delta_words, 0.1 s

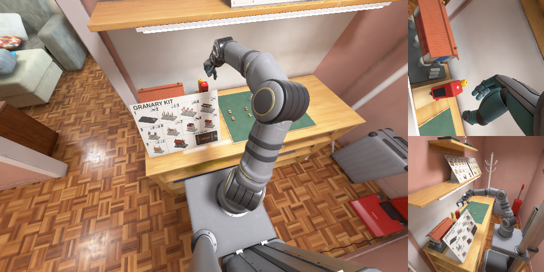R 41 423 629, 23 95 19, -60 -2 80, 35, tips 13 15 104, 18 63 106, 3 63 105. Base. Head -15 58. Camera 716, 0 85 53, 100 0 0

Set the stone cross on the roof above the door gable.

R right 0 open 1t500500500i500500500m500500500 B500453499
